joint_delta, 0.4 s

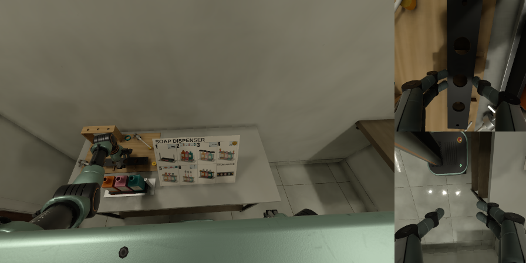R joints -58 31 134 17 -72 22, 130 -303 957, 0 0 -100, 100 0 0, 59, tips 0 -39 145, 12 38 146, -12 38 146. L joints 23 17 46 16 -69 -12, 503 401 846, 2 0 -100, -100 -1 -2, 42, tips 0 30 145, 12 -30 147, -12 -29 147. Torso joints 935. Base. Camera 124 -3 1685, 56 -3 -83, -5 -100 0

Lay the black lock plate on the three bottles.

R500500500500500500501t500500500i500501500m500501500 L474510588507439519485t500480494i500515497m500516496
